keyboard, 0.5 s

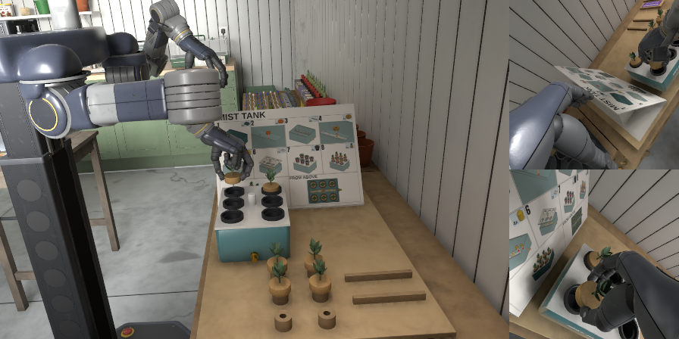R -84 397 981, -1 100 0, 100 1 0, 37, tips 15 22 124, 24 74 125, 7 73 125, -10 43 56, -22 41 51. L -167 199 1230, 0 100 0, -92 0 40, 96, tips 15 12 123, 21 -106 124, 4 -106 125, -13 -107 122, -28 -104 102. Base. Camera 560, -2 37 93, 100 6 0

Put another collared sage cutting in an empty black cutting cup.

R> d1 f8 x14
